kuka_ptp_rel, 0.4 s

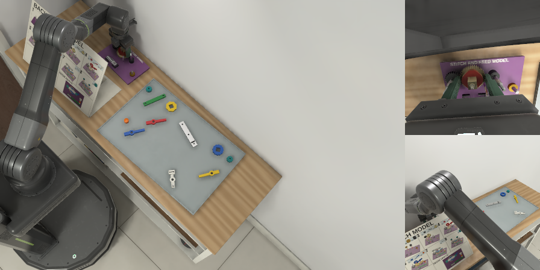R joints -23 66 53 0 61 25, 699 203 895, 0 0 -100, -2 -100 0, 57. Torso joints 539. Base. Camera 96 -619 2376, 35 18 -92, 67 -73 11

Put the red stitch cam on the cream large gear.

PTP_REL {A1 0.03, A2 -2.37, A3 -0.17, A4 0.01, A5 2.60, A6 -5.04}
GRIP(57.1)
